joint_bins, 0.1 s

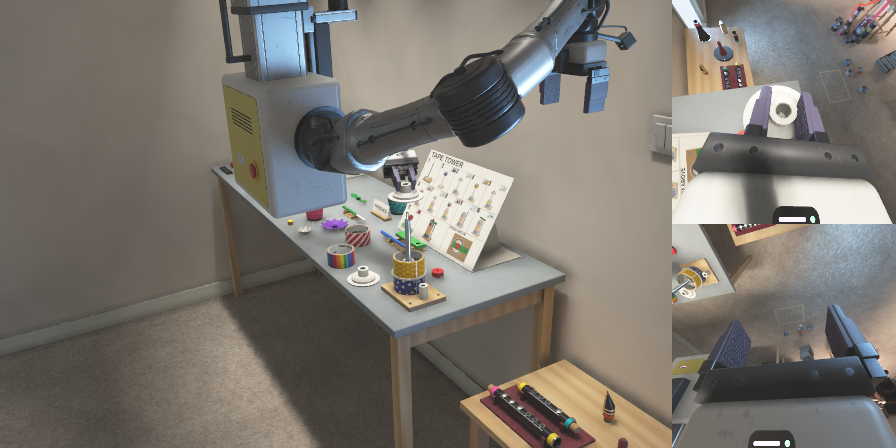R joints 162 71 -136 103 114 -110 27, 387 -472 607, 0 0 -100, 0 -100 0, 94. L joints 55 52 -74 121 118 -49 118, 365 81 309, -27 -85 -46, -95 30 0, 30. Torso joints 496. Base. Camera -429 -1286 834, 36 85 -37, 91 -41 -7

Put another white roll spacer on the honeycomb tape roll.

128 128 128 128 128 128 128 255 130 121 123 132 116 134 142 66 128 128 128 128
